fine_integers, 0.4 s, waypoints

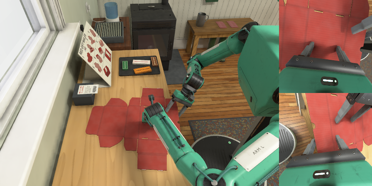R 471 -4 23, 45 35 -82, 87 1 49, 71. L 582 65 18, 0 -43 -90, -100 1 0, 79. Base. Camera 604 674 836, 6 -71 -70, -100 -7 -1
47063,-410,2267,19409,21575,8993,7074,58216,6471,1778,19663,-19805,4507,7920,0,0,0

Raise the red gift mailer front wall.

48828,-406,5607,20449,22281,7983,7000,57833,6374,845,19639,-19842,4416,8000,0,-6,-2
